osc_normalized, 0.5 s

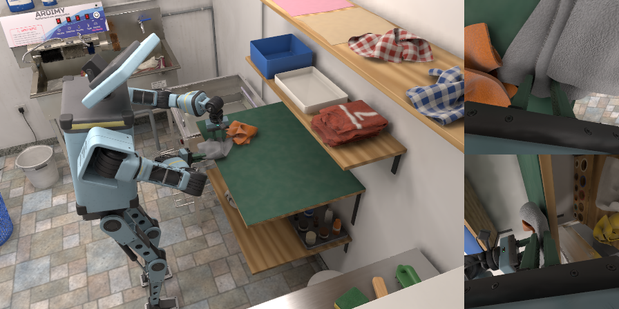R 387 64 910, 96 20 -20, -20 -5 -98, 8. L 501 175 907, 4 -1 -100, -99 12 -4, 31. Base. Camera 157 -1357 2092, 20 75 -64, 95 -30 -5

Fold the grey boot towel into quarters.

[0.000, 0.000, 0.000, 0.000, 0.000, 0.000, 0.88, -0.039, 0.009, 0.006, -0.008, -0.010, 0.001, 0.68, -0.002, 0.000, 0.000]
